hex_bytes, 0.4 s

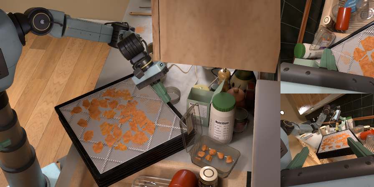R -483 1013 893, 80 7 60, 59 10 -80, 110. L 30 1073 1056, 53 72 -45, -77 63 12, 0. Camera 1291, -4 70 71, 100 5 0

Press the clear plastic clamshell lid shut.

80080080080080080000082E7AC87359E5E89F3FFF
